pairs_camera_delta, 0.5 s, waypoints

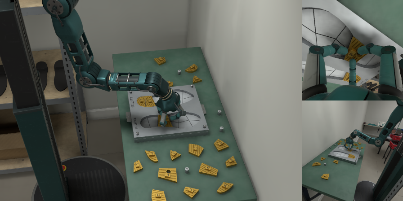R 69 86 1771, -3 71 70, -99 7 -12, 31, tips 0 -22 136, 20 11 136, -22 13 136. Base. Camera 1339, 0 -71 -70

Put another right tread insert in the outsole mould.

position x=-10 y=+10 z=-50 rotation rx=+0.0 ry=+1.4 rz=+0.6 grip=+8 thumb thumb_x=+0 thumb_y=-5 thumb_z=+1 index index_x=+4 index_y=+2 index_z=+0 middle middle_x=-1 middle_y=+1 middle_z=+0
